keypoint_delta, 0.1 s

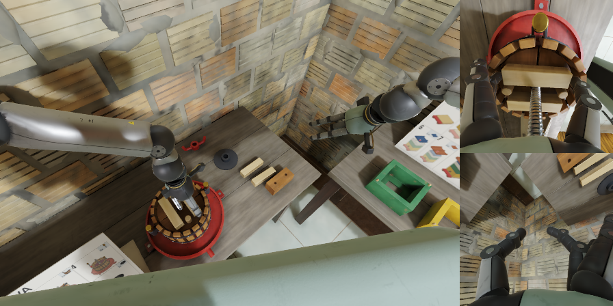R 363 538 437, -3 91 42, -100 0 -7, 34, tips 0 -27 145, 23 103 129, 0 25 146, -23 98 133. L -147 694 264, 2 100 2, 63 0 -78, 116, tips 0 68 146, 23 -85 142, 0 -65 147, -23 -79 145. Base. Camera 867, 0 84 54, 100 0 0

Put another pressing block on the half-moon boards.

R500500500505500500496500500t500500500i500500500m500500500r500505495 L500500500507500492493501508t500508499i500488491m500491500r500485491 B500500500
